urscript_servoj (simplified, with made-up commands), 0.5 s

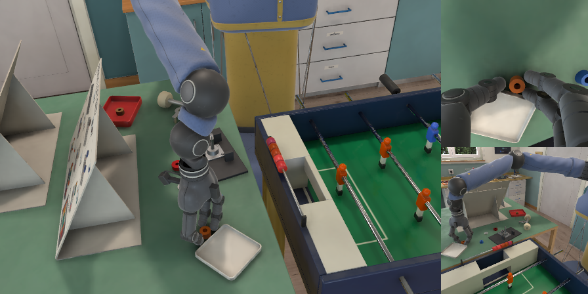R joints 100 12 -125 49 -70 29 -28, 1032 -186 782, 0 1 -100, -92 39 0, 27, tips 0 -25 177, 15 24 178, -15 24 178. Torso joints 565. Base. Camera 1699 -80 1576, -77 -6 -64, -2 100 -6
servoj([1.7407, 0.2100, -2.1836, 0.8483, -1.2187, 0.4992, -0.4859])
rq_move(209)
set_thumb([0.000, -0.025, 0.177])
set_index([0.015, 0.024, 0.178])
set_middle([-0.015, 0.024, 0.178])
set_torso([0.565])
set_base([0.000, 0.000, 0.0000])

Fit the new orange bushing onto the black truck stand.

rq_move(235)
set_thumb([0.000, -0.018, 0.177])
set_index([0.015, 0.015, 0.178])
set_middle([-0.015, 0.018, 0.178])
set_base([0.000, 0.000, 0.0001])
